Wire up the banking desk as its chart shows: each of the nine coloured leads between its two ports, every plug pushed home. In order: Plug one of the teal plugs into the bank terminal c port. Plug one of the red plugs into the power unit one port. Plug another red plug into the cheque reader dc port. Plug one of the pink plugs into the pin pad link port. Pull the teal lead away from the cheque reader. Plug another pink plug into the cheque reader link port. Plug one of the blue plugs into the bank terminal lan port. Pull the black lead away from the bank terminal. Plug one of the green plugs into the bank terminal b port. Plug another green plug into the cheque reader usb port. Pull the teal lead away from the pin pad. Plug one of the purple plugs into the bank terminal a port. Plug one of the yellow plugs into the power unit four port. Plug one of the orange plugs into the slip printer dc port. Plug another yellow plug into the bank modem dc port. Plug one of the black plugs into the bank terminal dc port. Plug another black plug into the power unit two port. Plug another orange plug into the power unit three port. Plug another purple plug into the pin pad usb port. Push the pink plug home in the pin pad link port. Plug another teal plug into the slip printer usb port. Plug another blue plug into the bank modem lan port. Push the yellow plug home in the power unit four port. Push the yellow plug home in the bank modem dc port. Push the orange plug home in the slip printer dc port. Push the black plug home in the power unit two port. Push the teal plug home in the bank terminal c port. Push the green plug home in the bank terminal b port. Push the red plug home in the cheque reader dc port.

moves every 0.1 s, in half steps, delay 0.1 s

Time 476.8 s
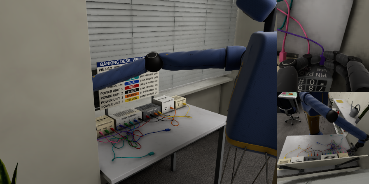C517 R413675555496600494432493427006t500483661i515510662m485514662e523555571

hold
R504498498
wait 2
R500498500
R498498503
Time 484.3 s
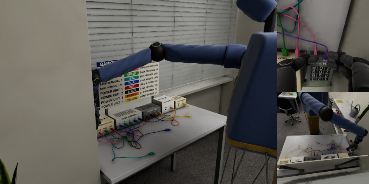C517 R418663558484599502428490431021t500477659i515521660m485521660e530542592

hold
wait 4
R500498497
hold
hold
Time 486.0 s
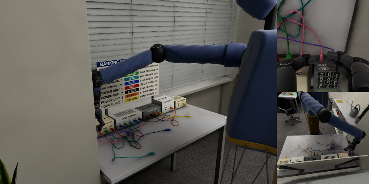C517 R423669561489599499424490436019t500478658i515520660m485519660e531545596

R498502499
hold
hold
hold
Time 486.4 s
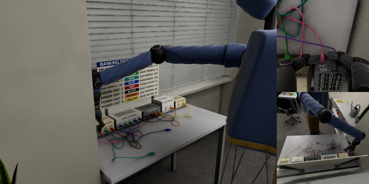C517 R423670562489599499424491436019t500478658i515520660m485520660e531547595

hold
R504506495
R505514494498500499500
R503520492
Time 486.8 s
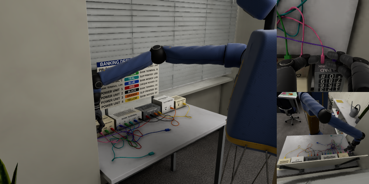C517 R423672562489599498424491436019t500478658i515520660m485520660e531547595

R502522494
R502520494
R501514496
hold
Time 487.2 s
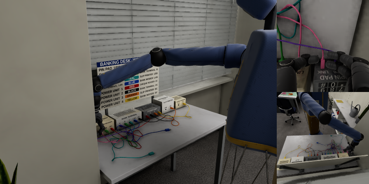C517 R423676561490599498424491436019t500478658i515520660m485520660e531551594

hold
Rt500504500i500496500m500496500
Rt500505500i500495500m500495500
Rt500505500m500495500
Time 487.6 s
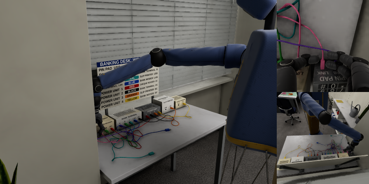C517 R423677561489599498424490436016t500480659i515518660m485518660e530551594

Rt500504500i500495500m500495500
Rt500503500i500495500m500499500
Rt500503500i500495500
Rt500504500i500495500m500501500
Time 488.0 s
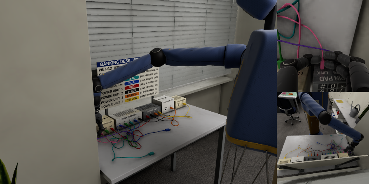C517 R423677561489599498424490436006t500485659i515513660m485515660e530551594

Rt500504500i500495500
Rt500504500i500495500
Rt500499500i500495500
Ri500495500
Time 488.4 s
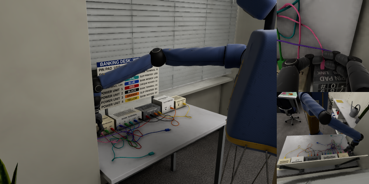C517 R423677561489599498424491436001t500488659i515508660m485516661e530551594

Rt500502498i500498498m500497498
Rt500506497i500497497m500495498
Rt500508496i500496496m500493497
hold
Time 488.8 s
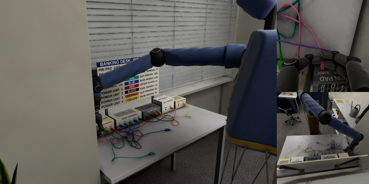C517 R423677561490599498424491436000t500488659i515506660m485515660e530551594

R498496499
R495494504
R494494505t500508495
R492496507
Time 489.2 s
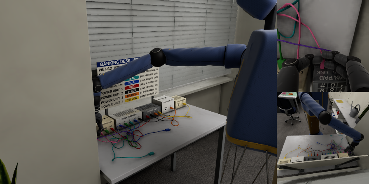C517 R423676561490599498424491436000t500488659i515506659m485514659e530551593

R494498508
hold
hold
R496496505
R499496502t500504497i500500499m500497499
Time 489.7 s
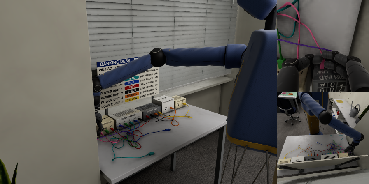C517 R422676561490599498424491436000t500488659i515505659m485514659e530552593

R500496500t500496499i500508500m500502500
R501498498t500491501i500514501m500506501
Rt500490501i500514501m500507501
R501494498t500490501i500509501
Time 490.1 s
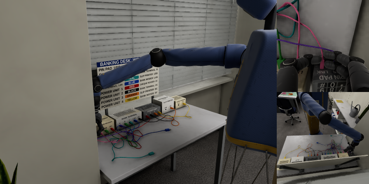C517 R422677561489599498424490436009t500483659i515514660m485517660e530551593

R502486497t500496499m500502500
R506478495t500500499
R513472490500502500500
R522470484500504500500t500498500i500503500m500503500
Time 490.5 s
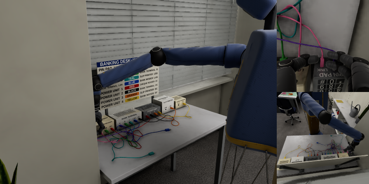C517 R423674561489599498424490436020t500478658i515520660m485520660e531550594

R540468477503508500500
R559464474503512500500
R580458467501518498500e524472548
R598454463502522497500
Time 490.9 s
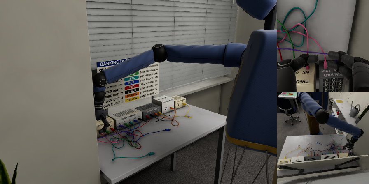C517 R433667557489599500419491442024t500476658i515523660m485523660e534545602

R610456457502526497500
R615464456504528495500e524464535
R621472455502528494500e516450519
R620478453502528494500e509438504
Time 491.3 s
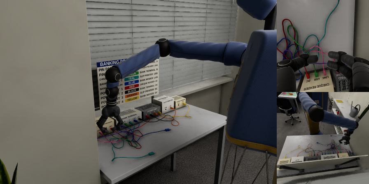C517 R456659548490599504410492458025t500475658i515523660m485523660e541538612

R623486452502530494500e508456503
R625492453503530492500e505482504
R622500457503530492500e502502504
R615506456502528494500e496482489
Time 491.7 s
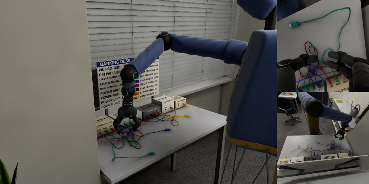C517 R482656539493599508402495479025t500475658i515523660m485523660e543528615

R608514459502526494500e494476485
R596516462502524494500e493498490
R581520468500520493500e494520495
R566520475501516496500
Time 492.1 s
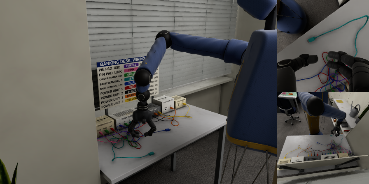C517 R504659531497599510400497497025t500475658i515523660m485523660e542525613

R553518480501512496500
R543512482500510497500
R531508486500508497500e502538511
R516504492e505556516
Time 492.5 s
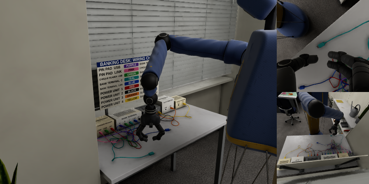C517 R515662527500599510400499506025t500475658i515523660m485523660e541529612

R508502496e505540514
Re502516504
hold
hold
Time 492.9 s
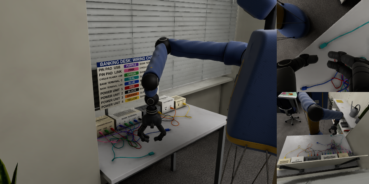C517 R516663527501599510400500507025t500475658i515523660m485523660e542536614

R500498497502492501500e498488496
R501500498500482500500e497472490
R502498497500468500500e496460485
R502500497500452500500
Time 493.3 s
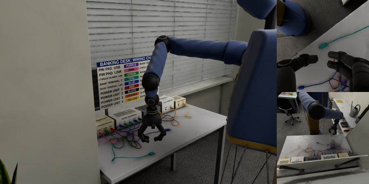C517 R516663527500599511400500498025t500475658i515523660m485523660e541533612

R501500498500440500500e505482504
R501502498500432500500
R501500498500430500500
R504502498500430500500e509490512
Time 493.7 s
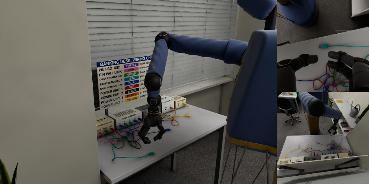C517 R516664527495599509411500454025t500475658i515523660m485523660e541528611

R503502500500430500500
R500502497500430500500e513512522
R501502498500430500500
R501502498500430500500
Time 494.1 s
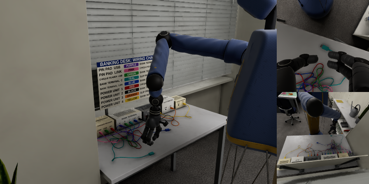C517 R516665527491599506447500415025t500475658i515523660m485523660e543527614

R501500498500430500500
R501502498500430500500e514494518
R501502498500432500500
R501502498500430500500
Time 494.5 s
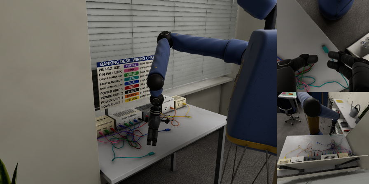C517 R516666527490599500497500400025t500475658i515523660m485523660e545526618

R501502498500430500500e514494515
R501502498500430500500
R500500497500430500500
R500500497500430500500e508490509
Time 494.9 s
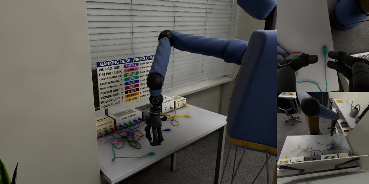C517 R516667527491599495547500412025t500475658i515523660m485523660e548524620

R501502498500430500500
R501502498500430500500
R501502498500430500500e503488502
R498500499500432500500
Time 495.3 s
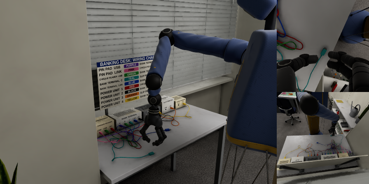C517 R517668527495599491585500447025t500475658i515523660m485523660e549522621

R498502499500430500500
R500502497500430500500e496486489
R500502497500430500500
R500502497500430500500
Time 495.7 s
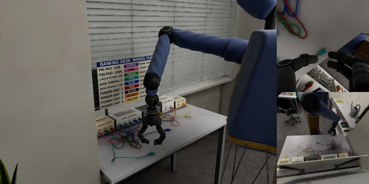C517 R516668527500599490600500497025t500475658i515523660m485523660e548519619

R500502497500430500500e488480473
R501500498500430500500
R502500497500430500500
R500502497500430500500
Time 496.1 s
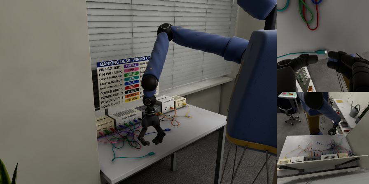C517 R516669527505599491588500548025t500475658i515523660m485523660e545514613

R500502497500430500500
R500502497500430500500e484492471
R501502496502430501500
R500502497502430501500e487506480
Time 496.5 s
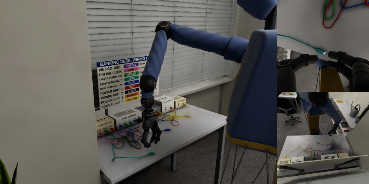C517 R516670527509599494552500585025t500475658i515523660m485523660e542510607

R500502497500430500500e490518490
R501502498501432498500
R502502497502430501500
R502502494502430501500e488500476
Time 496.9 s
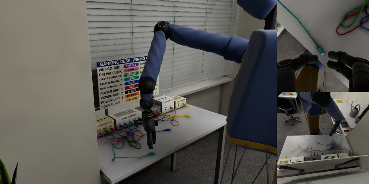C517 R516671527511599500502500600025t500475658i515523660m485523660e539511602

R501500496500436500500e494516495
R501500498501442498500
R500500500500450500500
R501500496500460500500
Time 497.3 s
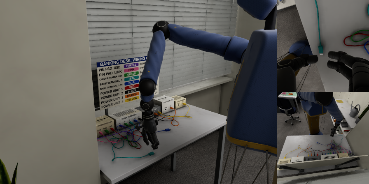C517 R516671527510599504457500590025t500475658i515523660m485523660e537510597

R502500497502474501500
R502500497502486501500
R501498498500494500500
hold
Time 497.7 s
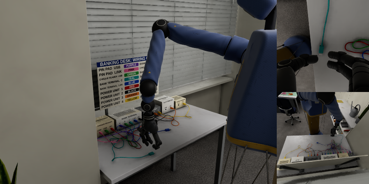C517 R516672527508599506442500581025t500475658i515523660m485523660e536508594

R500498497
hold
hold
hold
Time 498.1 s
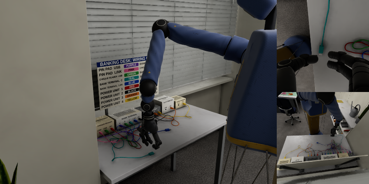C517 R516672527508599506442500581025t500475658i515523660m485523660e536508594

R499506494
R496516489498504503500
R489530482496506505500
R486540479497506508500
R489542484498504506500
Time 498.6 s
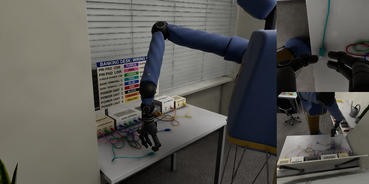C517 R515676525507600504444500583025t500475658i515523660m485523660e535512594

R494534491
R501526496499502502500e500538510
R501516498e504536518
Re504524515
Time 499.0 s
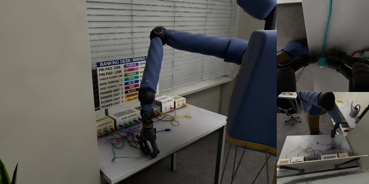C517 R513684523505600503445500584025t500475658i515523660m485523660e533520593

R501502498t500505500i500497501m500496500
Rt500506500i500496501m500495500
Rm500495500
Rt500503500i500496501m500495500
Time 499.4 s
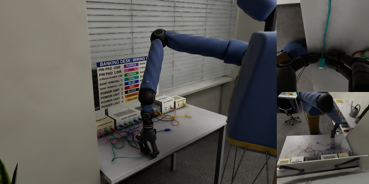C517 R513684523504600503446500584019t500479658i515520659m485521660e534522595

Rt500502501i500496501m500495500
Rt500502501i500496501m500495500
Rt500498500i500496501m500501500
Ri500496501
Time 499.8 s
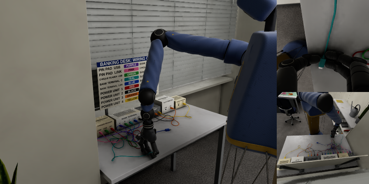C517 R513684523504600503446500584011t500482658i515516659m485516660e534522595

Ri500496500
Ri500496501
Ri500496501
Ri500496501
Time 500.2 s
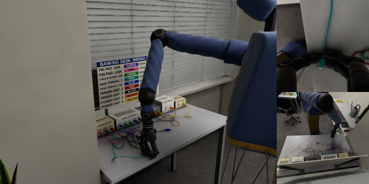C517 R513684523504600503446500584012t500480658i515512659m485517660e534522595

Ri500496501
Rt500504499i500499500m500497499
Rt500509496i500496497m500493496
Rt500515493i500491495m500488494
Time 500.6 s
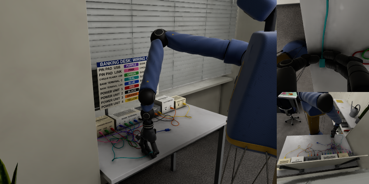C517 R513684523504600503446500584011t500479658i515509659m485518660e534522595

Rt500515492i500490494m500488494
Rt500514493
Ri500489495m500488495
hold
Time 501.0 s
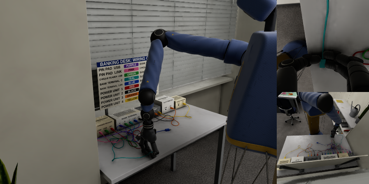C517 R513684523504600503446500584007t500483657i515509659m485516659e534522595

hold
R502490497
R501478498
R500456497501504498500
R498434499500512500500
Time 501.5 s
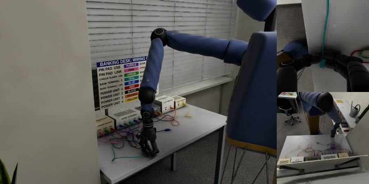C517 R513682523504600503446500584007t500483658i515509659m485516660e534521596

R494418505500534500500
R490412510500554500500
R486414512501566498500
R486418512501570498500e532464534
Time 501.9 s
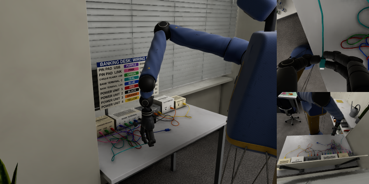C517 R511664525504600501473500596007t500483658i515509659m485516660e539511602

R487422510501572498500e532466534
R491424508500572500500
R492426511500570500500
R494430511501570498500
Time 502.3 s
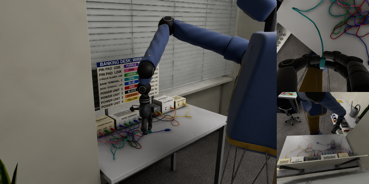C517 R509648528505600499526500597007t500483658i515509659m485516660e547504609

R494432511501570498500
R493432510501570498500e528478526
R496434509501572498500e528478523
R496434512503572500500e529480524
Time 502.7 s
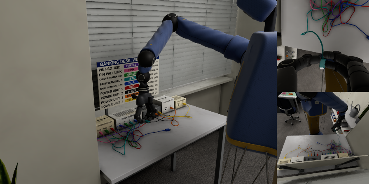C517 R507633530504600497571499570007t500483658i515509659m485516660e553499616

R497434510500570500500e529484524
R497436510500570500500
R500438513501570498500
R505442516501570498500
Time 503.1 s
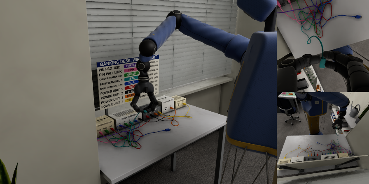C517 R506620533502600495597499525007t500483658i515509659m485516660e560494622

R507446520501572498500t500515492i500488494m500487494e534486528
R513450522501570498500e536488529
R516454525500570500500e537490530
R520456527500570500500e542484531
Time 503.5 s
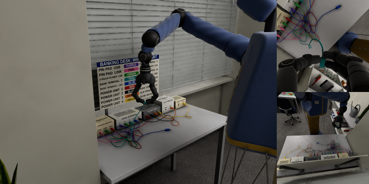C517 R508608538500600495596499472007t500483658i515509660m485516660e567491627

R524460531500570497500e549462522
R528464533500570497500e552464524
R531464536501570498500e550480530
R534468538500572500500e551496538
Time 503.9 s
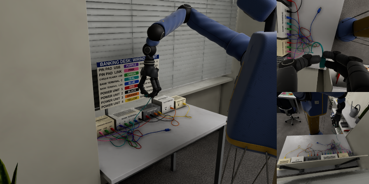C517 R513601546498600495569498428007t500483658i515509660m485516660e578485633

R538472543500572500500e557496540
R547476548498570499500e570472530
R556480555500570497500e579472534
R567486560500570497500e584496548
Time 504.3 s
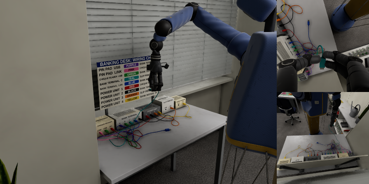C517 R522595557496600496522497403007t500483658i515509660m485516660e591481640

R582498571500566500500e594520561
R590506580500560500500e607530567
R595514581500554497500e613536567
R596518579500550497500e614542561
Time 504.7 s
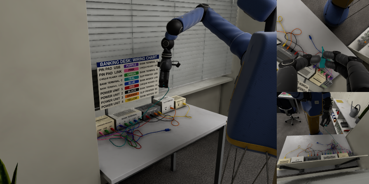C517 R540595573494600498475496403007t500483658i515509660m485516660e612482652

R594520578501546498500e618548556
R592526581501542498500e622554551
R586534582501538498500e621564548
R579542584501532498500
